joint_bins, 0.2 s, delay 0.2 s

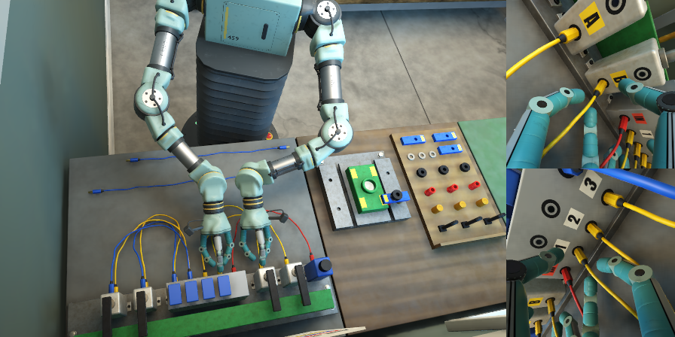R joints 77 7 -103 61 28 -44 -84, 765 36 42, 84 26 -48, -46 -14 -88, 38, tips 0 -45 147, 15 9 147, -15 9 147. L joints 74 19 -98 79 39 -90 -53, 728 151 41, 83 28 -48, 45 15 88, 38, tips 0 47 146, 15 -8 147, -15 -9 147. Torso joints 370. Base. Camera 979 19 1134, -44 6 -90, -13 98 13

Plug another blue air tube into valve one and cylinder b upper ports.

143 138 127 155 166 102 125 69 128 128 128 128 128 128 128 128 128 136 132 137 146 162 102 132 69 128 128 128 128 128 128 128 128 128 128 128 128 128
